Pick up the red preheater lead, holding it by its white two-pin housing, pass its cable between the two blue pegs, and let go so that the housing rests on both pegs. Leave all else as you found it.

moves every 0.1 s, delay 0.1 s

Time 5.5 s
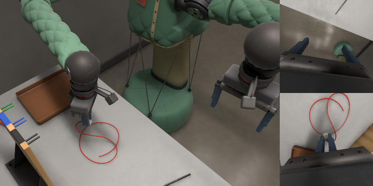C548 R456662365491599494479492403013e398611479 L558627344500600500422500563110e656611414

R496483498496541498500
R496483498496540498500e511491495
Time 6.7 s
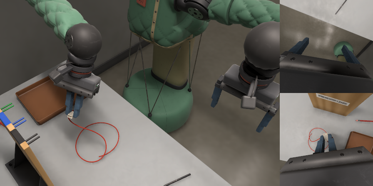C548 R449643357474588461408489538013e397594486 L558627344500600500422500563110e656611414

R491476489473511505500
R490475488473505509500
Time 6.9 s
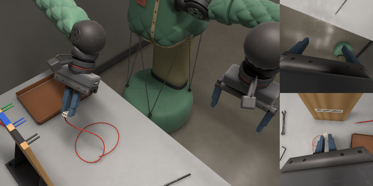C548 R448638354466579449413496550013e395590488 L558627344500600500422500563110e656611414

R489473488474501512500
R489473488476499514500
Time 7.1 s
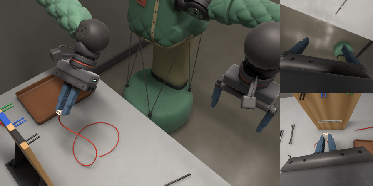C548 R445633351459564435415499553013e394587490 L558627344500600500422500563110e656611414

R488472488475499515500
R489473489476499514500e504499497
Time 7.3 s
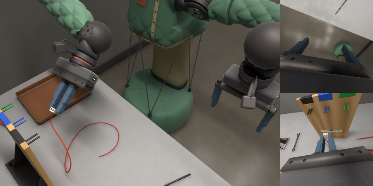C548 R443627348454546424415500552013e394585492 L558627344500600500422500563110e656611414

R489473489478498512500e505501495
R489472489482499510500
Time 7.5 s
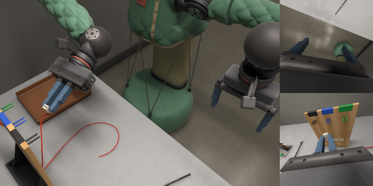C548 R441622345451528417414500551013e394583493 L558627344500600500422500563110e656611414

R488473490488499507500
R490479492493500504500
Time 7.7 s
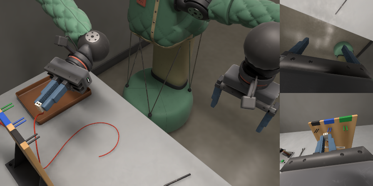C548 R437615342450513414413501550013e394583493 L558627344500600500422500563110e656611414

R493486495
R496491498
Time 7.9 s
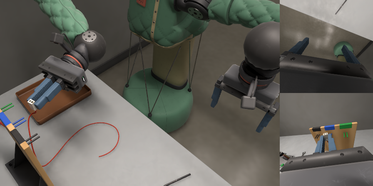C548 R436612341450510414414501550013e394583493 L558627344500600500422500563110e656611414

R498494500
hold
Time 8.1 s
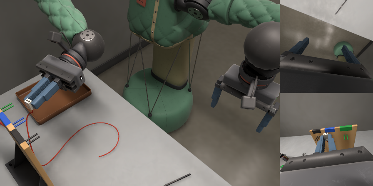C548 R435611340450510414414501550013e394583493 L558627344500600500422500563110e656611414

hold
hold
R499500500
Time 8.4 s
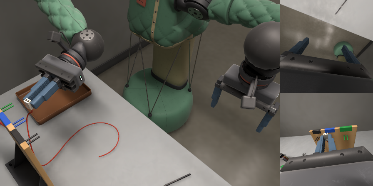C548 R435611340450510414414501550013e394583493 L558627344500600500422500563110e656611414

R498503499
R495504497e505507492
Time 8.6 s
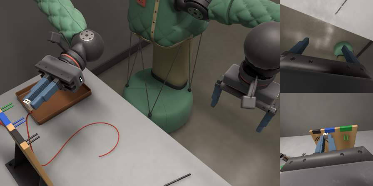C548 R435611339450510414414501550013e394583492 L558627344500600500422500563110e656611414

R493504494501499500500
R492503493
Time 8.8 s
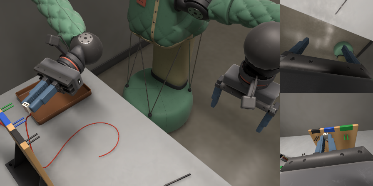C548 R434613338450510414414501550013e395583492 L558627344500600500422500563110e656611414

R491503493
R491502494
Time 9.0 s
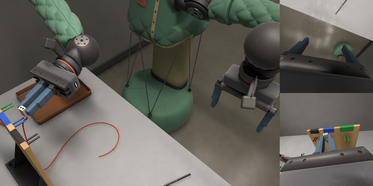C548 R432614336451511414413500550013e395585491 L558627344500600500422500563110e656611414

R491501494
R493501495
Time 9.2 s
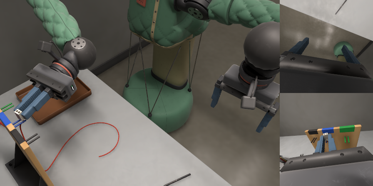C548 R429615334451511414413500550013e394586491 L558627344500600500422500563110e656611414

R496500497
R497499500
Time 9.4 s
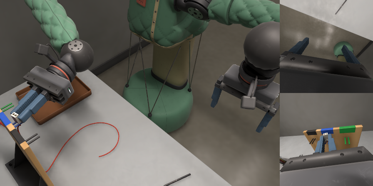C548 R429615333451511414413500550013e394587490 L558627344500600500422500563110e656611414

R498499501
hold
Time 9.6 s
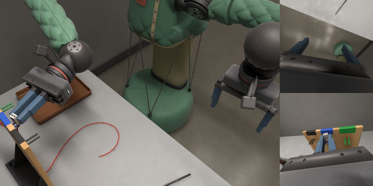C548 R428615333451511414413500550013e394587490 L558627344500600500422500563110e656611414

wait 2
R500499502
R500500502500500501517
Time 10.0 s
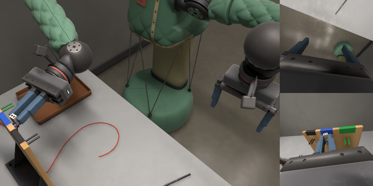C548 R428615333451511414413500550013e394587490 L558627344500600500422500563110e656611414

hold
hold
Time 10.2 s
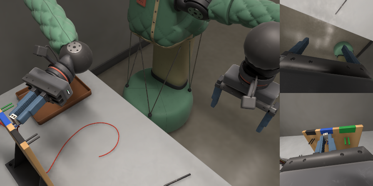C548 R428616333451511414413499550019e394587490 L558627344500600500422500563110e656611414

hold
R500498502500500499514
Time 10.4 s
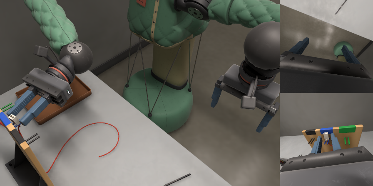C548 R428616333451511414413499550030e394587490 L558627344500600500422500563110e656611414

R504496506e506501495
R509493511e506497497
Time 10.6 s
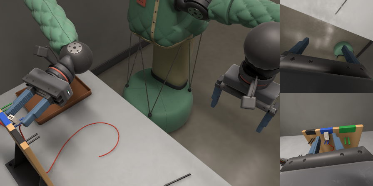C548 R428616333451511414413500550044e394588490 L558627344500600500422500563110e656611414

R516488517e505494499
R522484523e505492500
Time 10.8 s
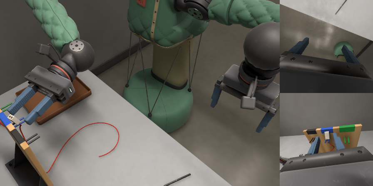C548 R430615335451511414413500550044e395585491 L558627344500600500422500563110e656612414

R524480525e506489501
R522478523e506489501
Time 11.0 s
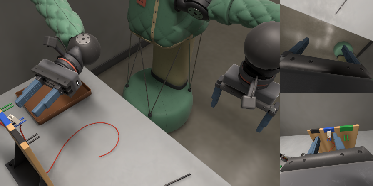C548 R435612339451511414413500550044e395582493 L558627344500600500422500563110e656611414

R516482517e506492499
R509489511
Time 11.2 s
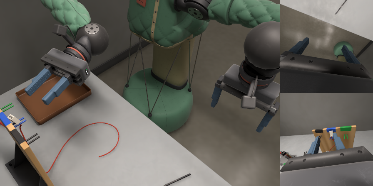C548 R440607344451511414413500550044e395578495 L558627344500600500422500563110e656611414

R504493506
hold
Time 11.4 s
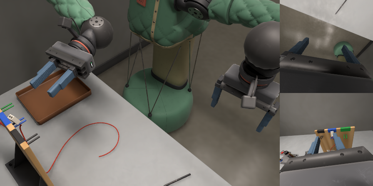C548 R442605347451511414413500550044e395576495 L558627344500600500422500563110e656611414

hold
hold
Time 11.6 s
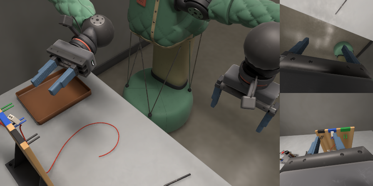C548 R442605347451511414413500550044e395576496 L558627344500600500422500563110e656611414

R498501500500501500500
R494504497500503500495
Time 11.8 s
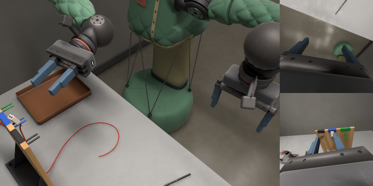C548 R442605347451511414413500550044e395576496 L558627344500600500422500563110e656611414

R489509492502506498500
R484513488504510497496
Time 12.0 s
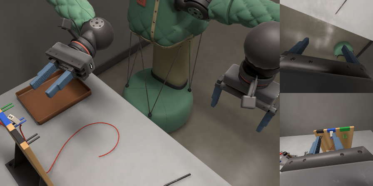C548 R441606345448512415415500552039e396577494 L558627344500600500422500563110e656611414

R482514486504512496500
R481513485504512496497e521516477
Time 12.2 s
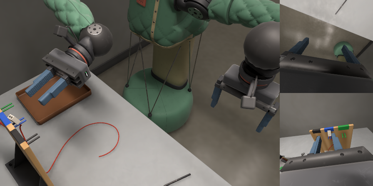C548 R437610342441516421420500559035e398580491 L558627344500600500422500563110e656611414

R482510485502507498500
R483506486
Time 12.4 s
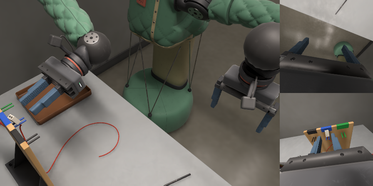C548 R433613338436520426425501566032e402582487 L558627344500600500422500563110e656611414

R486504489
R490502492500500500500 L499498502
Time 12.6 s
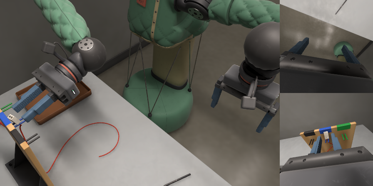C548 R428615334435520426425501566032e403585485 L558627344500600500422500563110e656611414

R495500496
R498499498
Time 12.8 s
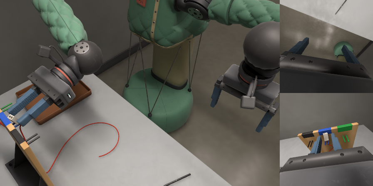C548 R427615333435520427425501566032e403586485 L558627344500600500422500563110e656611414

hold
hold
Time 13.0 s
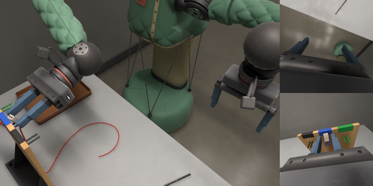C548 R427616332435520427425501566032e403586484 L558627344500600500422500563110e656611414

R499498502500500500468 L500498502
hold
hold
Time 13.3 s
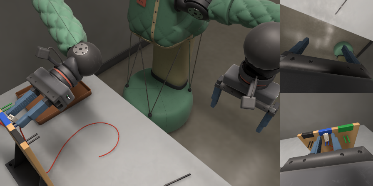C548 R427616332435520427425501566032e403586484 L558627344500600500422500563110e656611414

hold
hold
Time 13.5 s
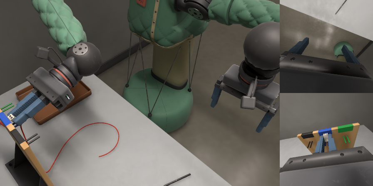C548 R427616332435520427425501566013e403586484 L558627344500600500422500563110e656611414

hold
R501496502502501502500
R502495502505502505500
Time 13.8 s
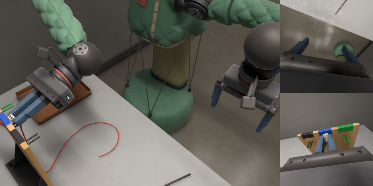C548 R427616332435520427425500566013e404586484 L558627344500600500422500563110e656611414

R503495501509502509500
R503496500512502512500
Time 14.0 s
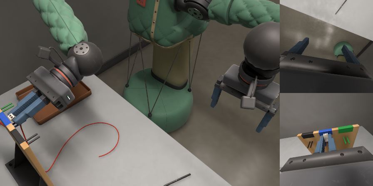C548 R427615332434521428426495567013e405585484 L558627344500600500422500563110e656611414

R503497499513503513500e527496487
R503498500512503513500
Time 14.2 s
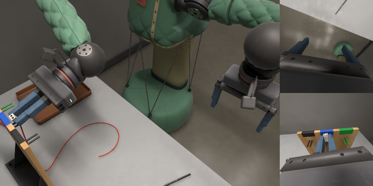C548 R428615332431521431428483567013e409583482 L558627344500600500422500563110e656611414

R502498500511502512500
R501499500510502510500
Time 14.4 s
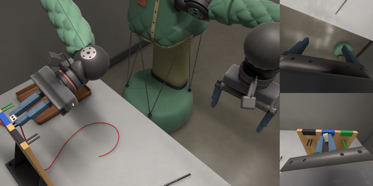C548 R429614331427520435432469567013e414581481 L558627344500600500422500563110e656611414

hold
R500498502498501499500
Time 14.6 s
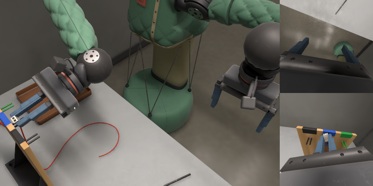C548 R429615331425519437436459565013e417580479 L558627344500600500422500563110e656611414

R499498503492500493500
R498498504489500489500
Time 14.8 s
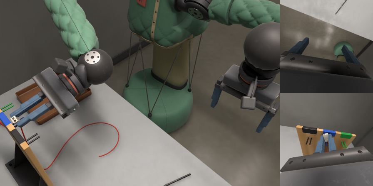C548 R429614331424519438436459565013e417580479 L558627344500600500422500563110e656611414

R497498504487500487500
R496498504487500487500
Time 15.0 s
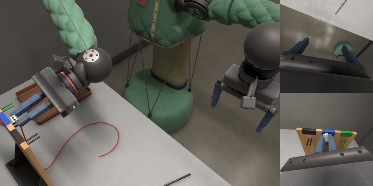C548 R429614331426520436433470568013e414581480 L558627344500600500422500563110e656611414

R497500503488499489500
R497500502489500490500
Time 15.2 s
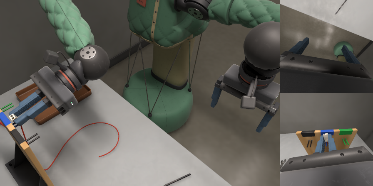C548 R428614332428521434431484570013e411583481 L558627344500600500422500563110e656611414

R498500502493500493500e499511495
R499500502496500496500
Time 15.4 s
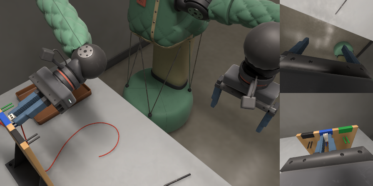C548 R427615332429521432430495571013e408585482 L558627344500600500422500563110e656611414

R499500502
hold
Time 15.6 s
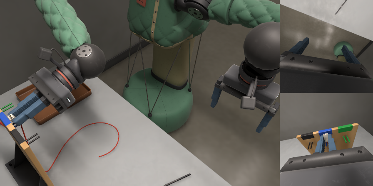C548 R427615332430521431430499571013e407585482 L558627344500600500422500563110e656611414

hold
hold
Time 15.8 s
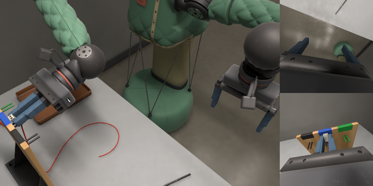C548 R427616332430521431430500571013e407586482 L558627344500600500422500563110e656611414

R500498501499500500519
R499498501
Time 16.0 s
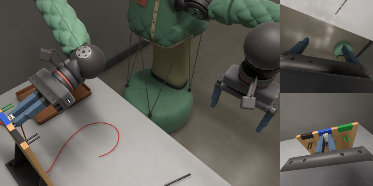C548 R427616332430521431430500571013e407586482 L558627344500600500422500563110e656611414

hold
hold
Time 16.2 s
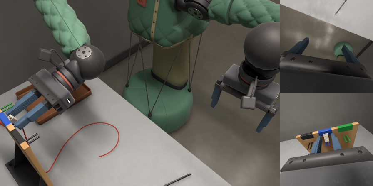C548 R427616332430520431430500571032e407586482 L558627344500600500422500563110e656611414

hold
hold
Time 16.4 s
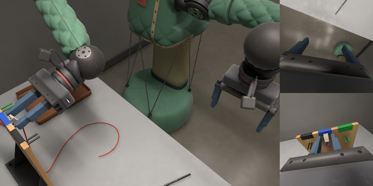C548 R427616332430520431430500571032e407586482 L558627344500600500422500563110e656611414

hold
R500498502500500500468
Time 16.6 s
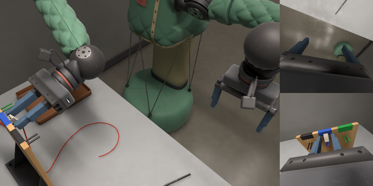C548 R427616332430520431430500571032e407586482 L558627344500600500422500563110e656611414

hold
hold
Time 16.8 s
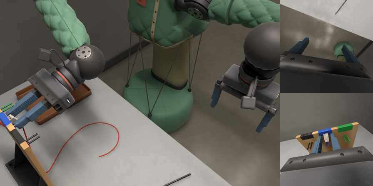C548 R427616332430520431430500571018e407586482 L558627344500600500422500563110e656611414

hold
hold
hold
